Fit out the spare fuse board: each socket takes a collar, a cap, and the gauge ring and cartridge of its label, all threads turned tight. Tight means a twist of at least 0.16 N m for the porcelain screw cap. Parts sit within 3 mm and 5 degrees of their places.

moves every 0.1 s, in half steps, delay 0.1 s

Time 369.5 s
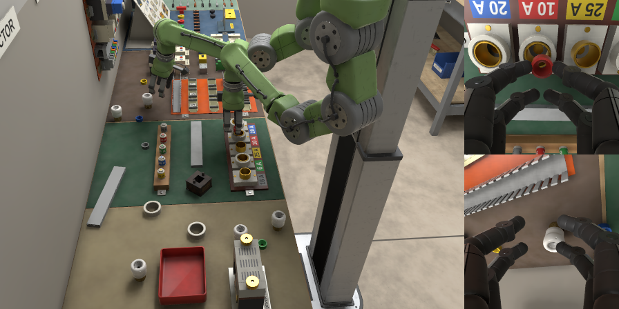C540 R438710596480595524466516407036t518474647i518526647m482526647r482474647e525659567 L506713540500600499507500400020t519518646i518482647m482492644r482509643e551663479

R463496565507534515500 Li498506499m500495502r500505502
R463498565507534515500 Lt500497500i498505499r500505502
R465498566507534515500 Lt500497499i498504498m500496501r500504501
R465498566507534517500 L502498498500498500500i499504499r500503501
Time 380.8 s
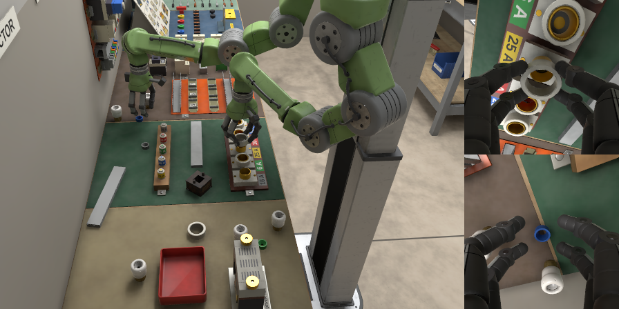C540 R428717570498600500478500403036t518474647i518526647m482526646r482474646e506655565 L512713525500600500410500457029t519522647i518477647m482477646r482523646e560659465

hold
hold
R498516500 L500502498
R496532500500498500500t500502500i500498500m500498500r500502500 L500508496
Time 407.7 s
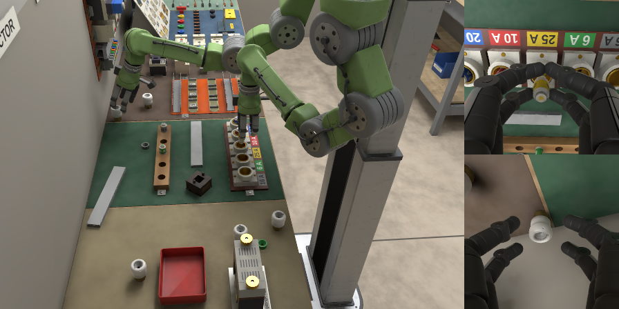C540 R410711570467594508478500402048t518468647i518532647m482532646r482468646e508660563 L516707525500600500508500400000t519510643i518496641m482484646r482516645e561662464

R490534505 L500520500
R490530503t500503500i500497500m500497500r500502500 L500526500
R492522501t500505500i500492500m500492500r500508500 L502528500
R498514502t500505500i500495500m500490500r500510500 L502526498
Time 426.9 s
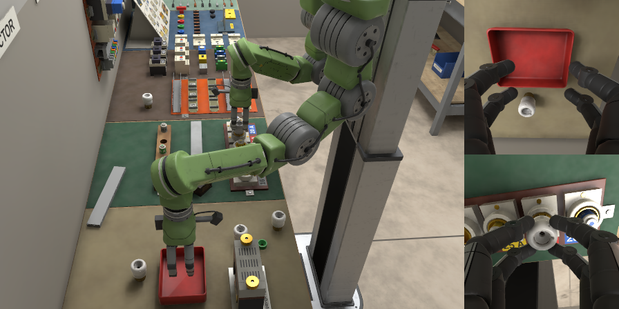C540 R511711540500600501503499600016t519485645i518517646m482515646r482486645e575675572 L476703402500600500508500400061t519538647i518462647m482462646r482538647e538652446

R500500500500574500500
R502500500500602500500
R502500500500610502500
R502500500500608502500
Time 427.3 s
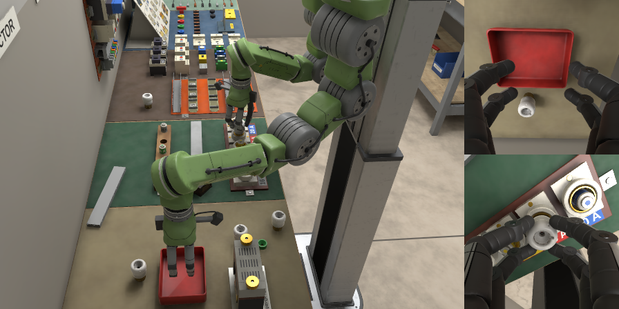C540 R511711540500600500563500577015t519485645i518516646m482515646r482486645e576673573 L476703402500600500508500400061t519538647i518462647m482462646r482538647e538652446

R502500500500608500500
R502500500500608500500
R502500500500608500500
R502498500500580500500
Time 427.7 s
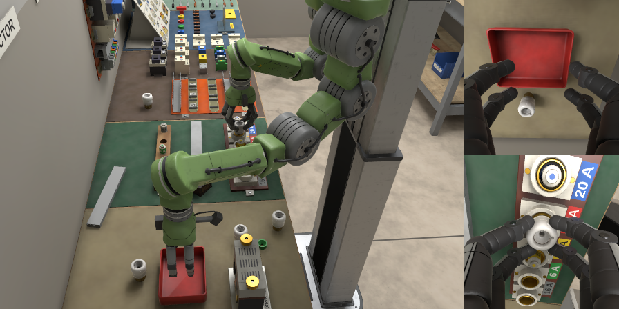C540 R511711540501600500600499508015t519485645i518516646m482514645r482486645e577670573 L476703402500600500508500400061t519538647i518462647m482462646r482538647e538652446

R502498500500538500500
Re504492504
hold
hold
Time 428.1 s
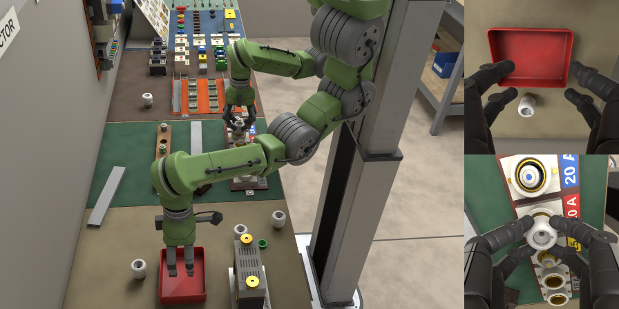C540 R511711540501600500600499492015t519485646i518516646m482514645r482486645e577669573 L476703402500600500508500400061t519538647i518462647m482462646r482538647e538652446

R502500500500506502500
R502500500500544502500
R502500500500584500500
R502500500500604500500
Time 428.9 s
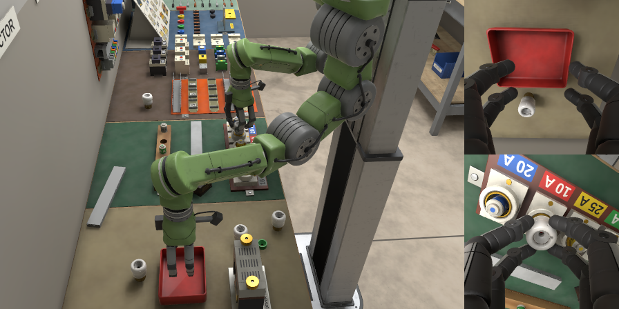C540 R511711540500600501536500407015t519484646i518516646m482514645r482485645e578664574 L476703402500600500508500400061t519538647i518462647m482462646r482538647e538652446

R504500500498610500500
R504500500498610500500
R504500498500608500500e502496502
R504500498500608502500
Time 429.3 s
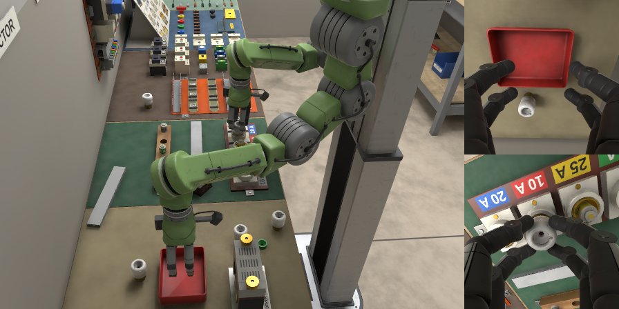C540 R511711540500600500457500409015t519484646i518516646m482514645r482485645e579661574 L476703402500600500508500400061t519538647i518462647m482462646r482538647e538652446

R504498498500608502500e500502502
R504500498500608500500e498506500
R502500498500608500500e498502500
R502500496500608500500e500498500
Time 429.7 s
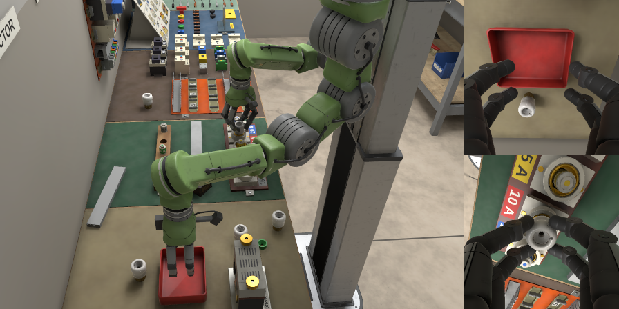C540 R511711541500600501405500468015t519485646i518516646m482514645r482485645e579661574 L476703402500600500508500400061t519538647i518462647m482462646r482538647e538653446

R502500496498608502500e502498500
R502498496498608502500e502506502 Le500498500
R502498496500602500500t499507497i500491496m500492497r500509496
R502498496500564500500t500502499i500497499m500497499r500503499
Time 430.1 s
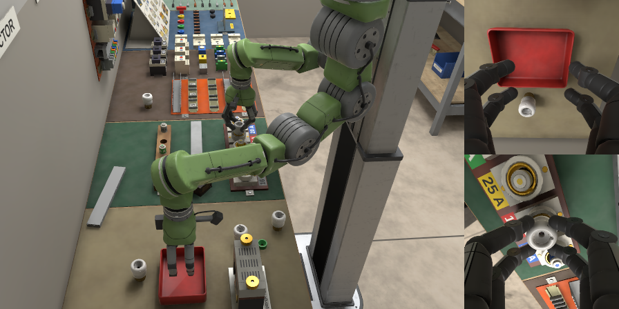C540 R511711541500600500410500544015t519485645i518516646m482515645r482485645e579661574 L476703402500600500508500400061t519538647i518462647m482462646r482538647e538652446

Rt500499500i500501500m500501500r500499500
R500498498t500498500r500498500
R500498498500490500500t500498500i500501500m500501500r500498500
R500498498500452500500t500497500i500501500m500501500r500497500
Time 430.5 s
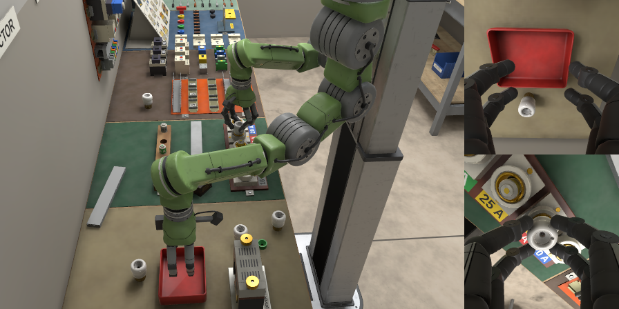C540 R511711540500600500414500551019t519483645i518518646m482517646r482483645e579660574 L476703402500600500508500400061t519538647i518462647m482462646r482538647e538652446

R500498498500412500500t500497500i500503500m500503500r500496500
R500498498500392500500
R500498498498390500500m500502499r500499500
R502496500500390500500
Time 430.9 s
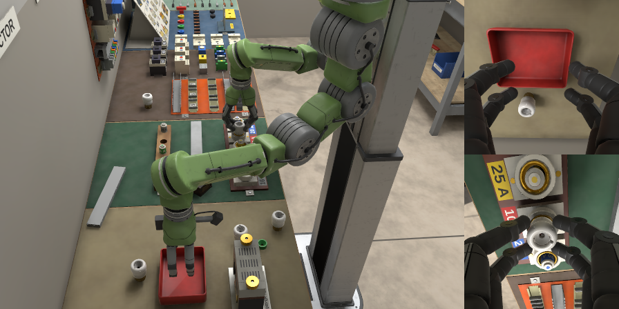C540 R511711540500600500401500483025t519480646i518521646m482520645r482480645e578663574 L476703402500600500508500400061t519538647i518462647m482462646r482538647e538652446

R502496502500390500500i500499500
R502498502500390500500i500499500
R502498502500392500500m500499500 L502498502
R502498500500392500500
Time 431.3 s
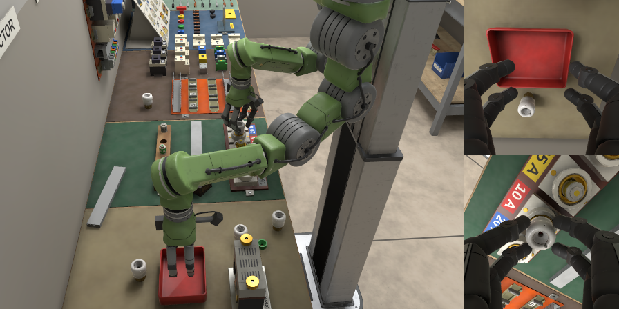C540 R511710540500600500445500417024t519480645i518520646m482520645r482479645e578665574 L476703402500600500508500400061t519538647i518462647m482462646r482538647e538652446

R500498500500392500500
R502500502500392500500
R502500502500392500500
R502500500500392500500m500501501
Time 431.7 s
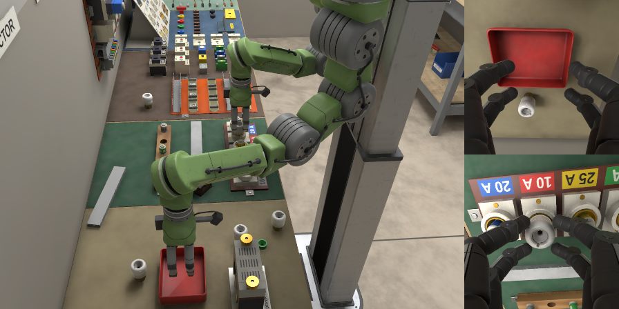C540 R511710540500600500521500402024t519480646i518520646m482519645r482480645e578668573 L476703402500600500508500400061t519538647i518462647m482462646r482538647e538652446

R502500500500398500500
R502500502500436500500
Rt500499500
Ri500501500
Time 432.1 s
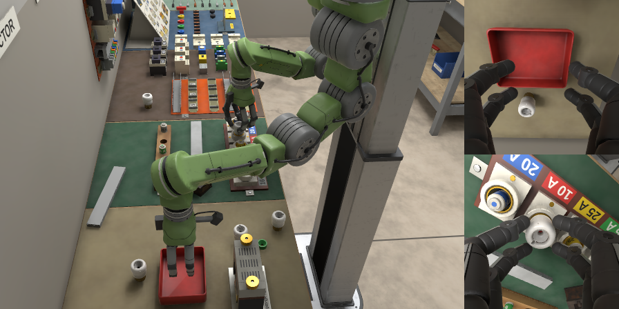C540 R511710540500600500565500424024t519480646i518520646m482520646r482480645e577670573 L476703402500600500508500400061t519538647i518462647m482462646r482538647e538652446

R502500500500500500500t500498500i500502500m500501500r500498500
Rt500498501m500502501r500498501
R502498500500492500500r500498501
R502498500500456500500t499499501m500502501r500498501
R500500502500416500500
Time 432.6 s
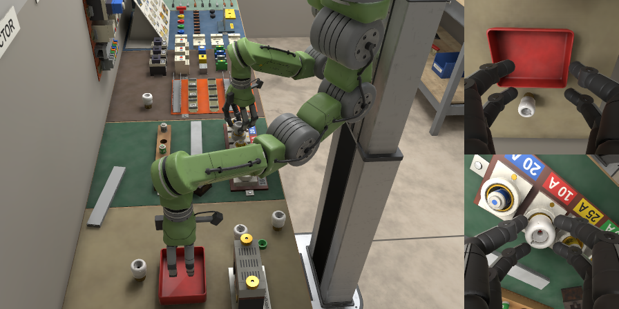C540 R511710540500600500574500433029t519477646i518522646m482522647r482478646e577670573 L476703402500600500508500400061t519538647i518462647m482462646r482538647e538652446

R502500502500396500500e498502500
R502500500500392500500i500501501
R502500502500392500500e502498502
R502498502500392500500e500496500 Le498506500
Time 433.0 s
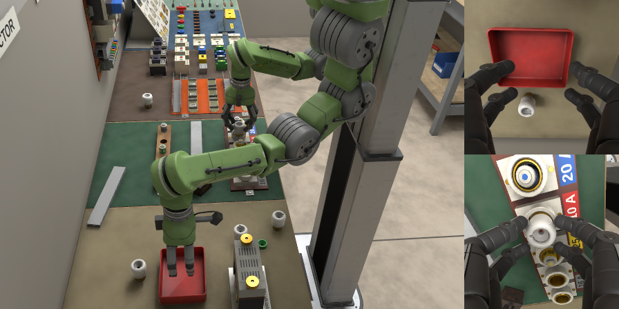C540 R511711540500600500600499506030t518477647i518523647m482522647r482477646e576670573 L476703402500600500508500400061t519538647i518462647m482462646r482538647e538652446

R502500500500394500500
R502502500500392500500
R502500502498392500500
R502500502498394500500t500503500i500496500m500497500r500502500
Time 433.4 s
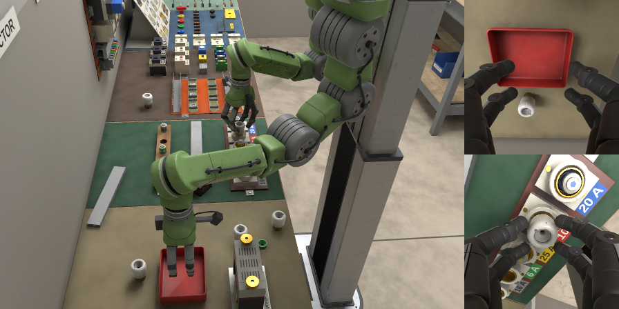C540 R511711540501600500566500575030t518477647i518523647m482522647r482477646e576672573 L476703402500600500508500400061t519538647i518462647m482462646r482538647e538653446

R502502502500404502500t500509500i500491500m500491500r500508500
R502502500500416502500t500507500i500494500m500494500r500506500
R502500500500432500500t500504499i500493498m500493498r500507499
R502500500500462500500t500506497i500487494m500489495r500510496
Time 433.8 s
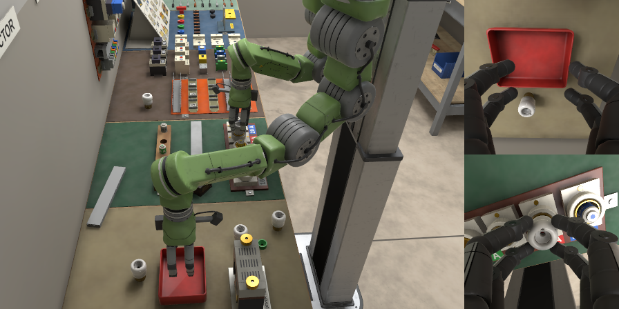C540 R511711540500600500508500600019t518483647i518519647m482517647r482483646e576674573 L476703402500600500508500400061t519538647i518462647m482462646r482538647e538653446

Rt500509495i500482492m500484493r500514494
Rm500486494
R502500500500514500500i500485494r500511496
R500500500500552500500t500508497
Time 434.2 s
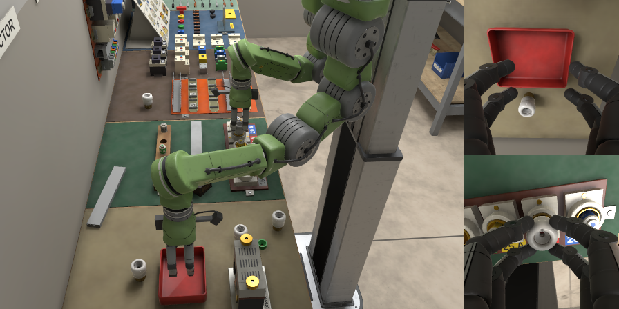C540 R511711540500600500506500600016t519485645i518516646m482515646r482486645e576674573 L476703402500600500508500400061t519538647i518462647m482462646r482538647e538653446

R502498498500586500500
R502498498500598500500r500511496
R500500500500600500500e500494500
R502498500500602500500
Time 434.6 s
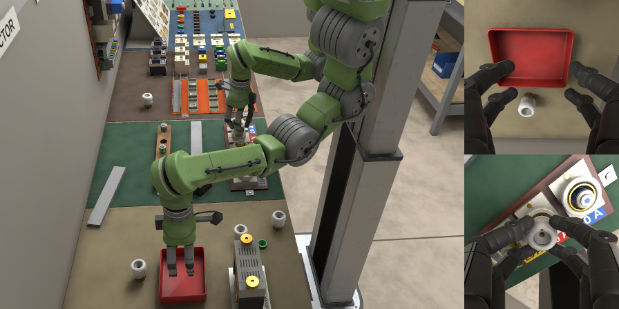C540 R511712540501600500567499574015t519485645i518516646m482515645r482486645e576672573 L476703402500600500508500400061t519538647i518462647m482462646r482538647e538653446

R502498498500602502500
R502500500500600502500
R502500500500600500500
R502498498500600500500e500492500
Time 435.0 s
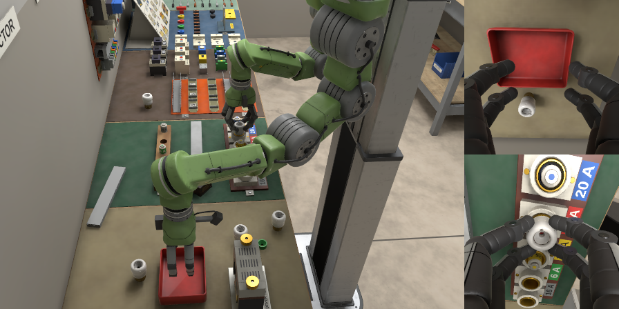C540 R511712540500600500600500509015t519485645i518516646m482515645r482486645e577669573 L476703402500600500508500400061t519538647i518462647m482462646r482538647e538653446

R502498498500600500500
R502500498500600500500
R502500498500598500500
R502498498500600502500
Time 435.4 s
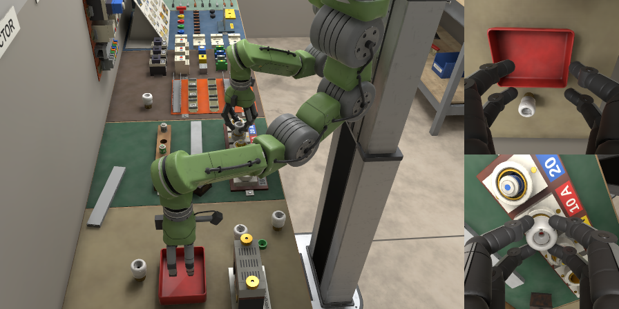C540 R511712540500600500580500440015t519485645i518516646m482514645r482485645e578667573 L476703402500600500508500400061t519538647i518462647m482462646r482538647e538653446

R502498500500600502500t499508497i501487495m501489496
R502500500500600500500e504490500
R502500498498600500500
R502498498498600500500
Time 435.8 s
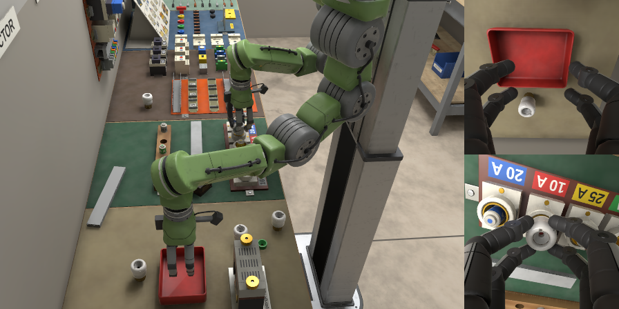C540 R511712540500600500517500402015t519484646i518515646m482514645r482485645e578664574 L476703402500600500508500400061t519538647i518462647m482462646r482538647e538653446

R502500498500586500500
R502500498500550500500i501488495m501489496r501512495
hold
hold
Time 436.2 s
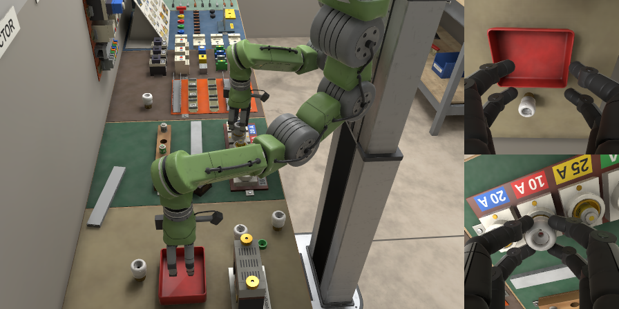C540 R511712540500600500477500403015t519484646i518515646m482514645r482485645e579662574 L476703402500600500508500400061t519538647i518462647m482462646r482538647e538653446

R502498498500516500500
R504498498500530500500t499517492i501477489m501478489r501524488
R504498498500536500500t499527485i501463477m501465478r501537477
R502498498498538500500t499529483i501461474m501462475r501539474
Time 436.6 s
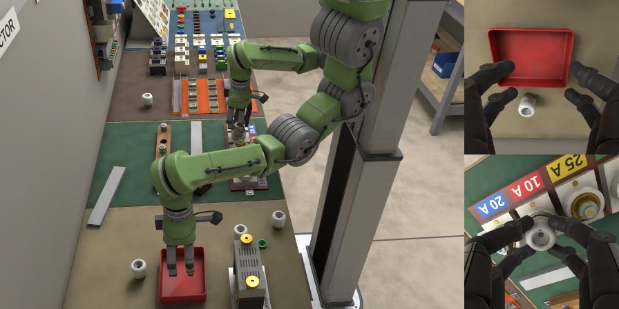C540 R511712540500600501460501408013t519485645i518514645m482513645r482486645e579661574 L476703402500600500508500400061t519538647i518462647m482462646r482538647e538653446

R504498498498538502500i501462475m501463476r501539474
R504498498500536502500i501462475m501464476r501538474e502498502
R502498498500536500500i501462475m501464476r501538475
R502496498500536500500i501462475m501464476r501538475e498510498 Le500498500
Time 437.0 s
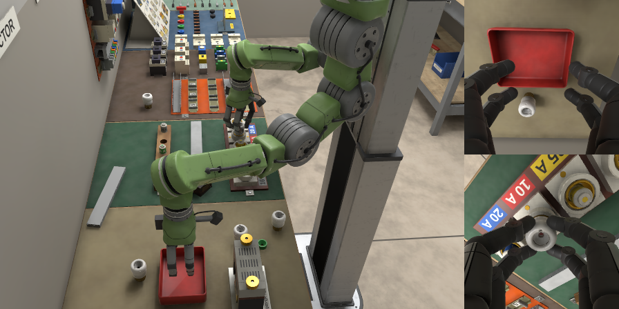C540 R511712540500600500436500423011t519486644i518514645m482512645r482487644e579661574 L476703402500600500508500400061t519538647i518462647m482462646r482538647e538653446

R504496498500538500500
R504496498500538500500
R502498498500538500500
R502498498500536500500
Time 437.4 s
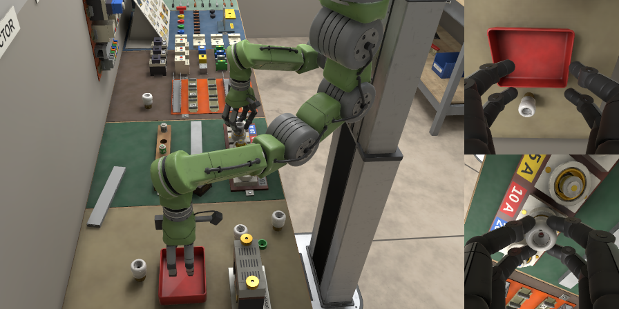C540 R511712540500600500417500444011t519486644i518514645m482512645r482487644e579661574 L476703402500600500508500400061t519538647i518462647m482462646r482538647e538652446

R504496498500536500500
R502496498500538500500
R502498498500538502500
R504496498500536502500
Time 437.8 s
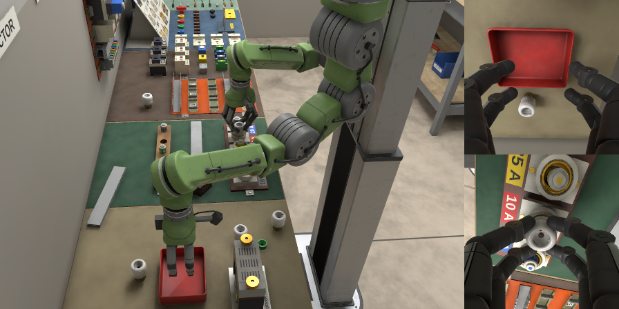C540 R511712541500600500405500469011t519486644i518514645m482512645r482487644e579659574 L476703402500600500508500400061t519538647i518462647m482462646r482538647e538652446

R502496498500536500500
R502496498500536500500i501462475m501463476r501538475
R502496496500538500500t499527485i501462475m501463476r501538475
R502496496500538500500i501462475m501463476r501538475
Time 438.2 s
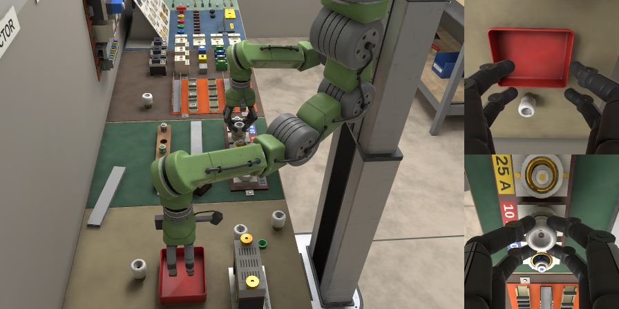C540 R511712541500600501400500497011t519486644i518514645m482513645r482487644e579658574 L476703402500600500508500400061t519538647i518462647m482462646r482538647e538652446

R502496498498536500500i501462475m501463476r501538475
R502496496498536502500i501462475m501463476r501538475
R502496496500538502500i501462475m501463476r501538475
R502496496500540500500i501462475m501463476r501537475
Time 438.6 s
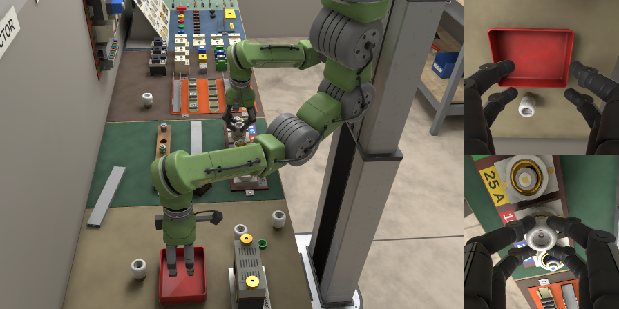C540 R511712541500600500403500524011t519486644i518514645m482513645r482487644e580656574 L476703402500600500508500400061t519538647i518462647m482462646r482538647e538652446

R502496496500538500500i501462475m501463476r501537475
R502496496500536500500i502462475m502463476r501537475
R502496496500524500500i502462475m502463476r502537475
R502498498500498500500i502463476m502462476r502537475
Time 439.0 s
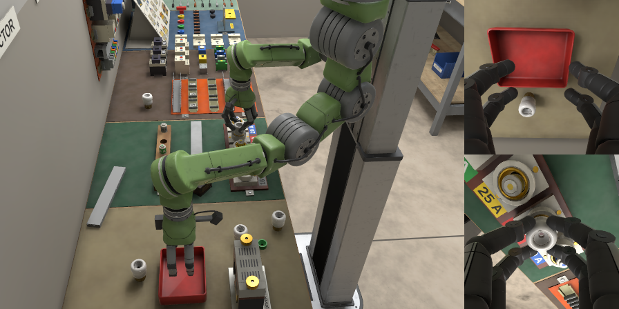C540 R511712541500600501410500544011t519486644i518513645m482513645r482488644e580655574 L476703402500600500508500400061t519538647i518462647m482462646r482538647e538652446

Ri502463476m502462475r502537475
Ri502463476m502462476r502537475
Ri502462475m502462475r502537474
Ri502462475m502462475r502537474
R502500500500500500500i502462475m502462475r502537474
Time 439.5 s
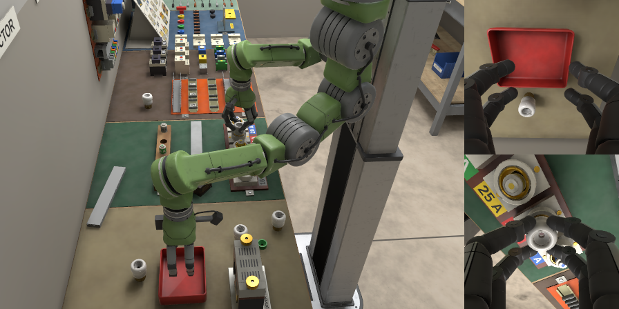C540 R511712541500600501408500540011t519487644i518513645m482513645r482487644e580655574 L476703402500600500508500400061t519538647i518462647m482462646r482538647e538652446

Ri502462475m502463475r502537474
Ri502462476m502463476r502537475
Rt498526485i502462475m502463475r502537474
Rt499525486i502464477m502464477r502536476
R502498500500506500500t499513494i501481491m501481491r501519491 L501498514
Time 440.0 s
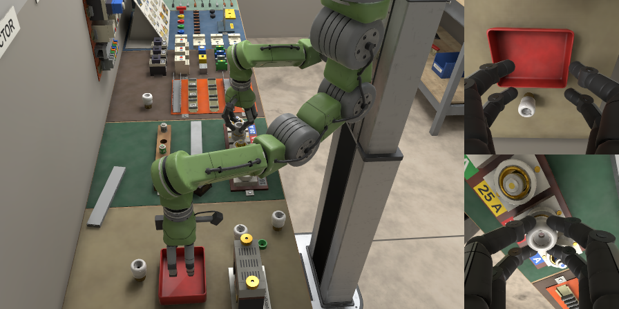C540 R511712541500600501408500539011t519487644i518513645m482513645r482487644e580655574 L476703402500600500508500400061t519538647i518462647m482462646r482538647e538652446

R502498500500512500500t501500500i500499500m500499500r500501500 L501498534
R502498498500514500500t500499500i500501500m500501500r500499500e498504500 L500498560
R502500500500512500500t500499500i500501500m500501500r500499500 L500500584
R502500498t500499500i500501500r500498500 L499500598
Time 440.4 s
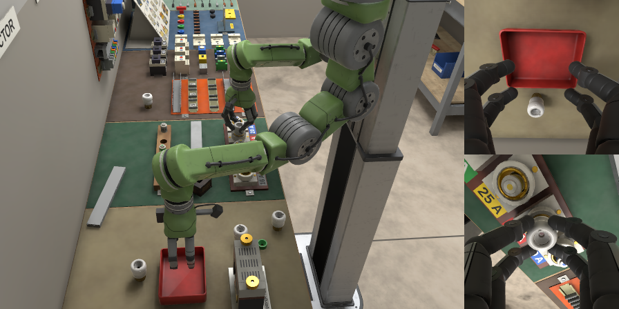C540 R511712541500600501411499545016t520484645i518516646m482516646r482487645e580656574 L476703411500600500508500400061t519538647i518462647m482462646r482538647e542654452

R502498498500506500500t500498499i500501499m500502499r500496500 L499498602
R502498498500476500500t499494500i500506500m500507500r500491501 L499500602
R502498498500430500500t499492501i500507501m500509501r500488502 L498500604
R502498498500400500500t499494502i500506501r500489502 L496500604
